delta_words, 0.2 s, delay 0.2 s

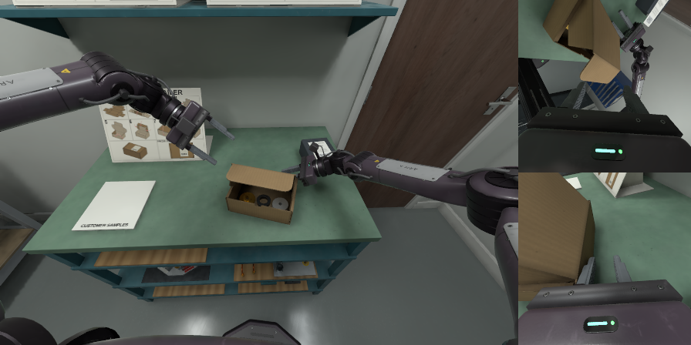R 98 530 493, -84 50 19, 22 0 98, 33. L -99 312 387, 77 62 -17, 61 -63 47, 70. Base. Head 6 46. Camera 577, 0 72 69, 100 0 0

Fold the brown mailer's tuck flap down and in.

R right 1 tipaway 0 L right 59 up 3 away 10 tipnear 11 ccw 19 tipleft 27 B500500500
